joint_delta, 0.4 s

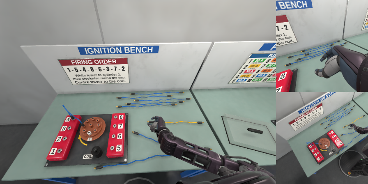R joints -2 48 -43 127 -24 -64 134, 419 -162 997, 57 47 -67, 66 -75 3, 17, tips 13 19 104, 13 60 105, 5 36 62, -9 34 56, -18 33 50. Torso joints 845. Base. Camera 128 -20 1568, 68 -15 -71, -22 -98 0

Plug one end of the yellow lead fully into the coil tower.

R578599466307618837464501t500499501i500500500m500500499r500500500l500500500 B500500500
